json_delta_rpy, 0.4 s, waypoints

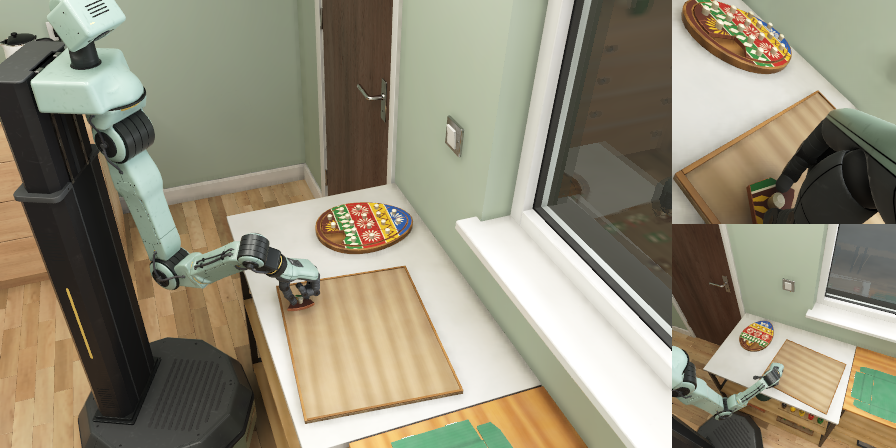R 501 -55 789, 1 0 -100, 81 59 1, 9, tips 19 36 148, 21 76 150, 8 52 89, -13 48 80. Base. Camera 762 -1345 2025, -10 79 -60, 99 11 -2

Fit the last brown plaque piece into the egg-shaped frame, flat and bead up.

{"arm": {"position": {"x": 0.0, "y": 0.1, "z": 0.1}, "grip": 0.00, "thumb": {"thumb_x": 0.1, "thumb_y": 5.8, "thumb_z": 0.0}, "index": {"index_x": 1.1, "index_y": -9.5, "index_z": 0.1}, "middle": {"middle_x": 0.0, "middle_y": 0.0, "middle_z": 0.2}, "ring": {"ring_x": -0.2, "ring_y": 0.7, "ring_z": -0.8}}}
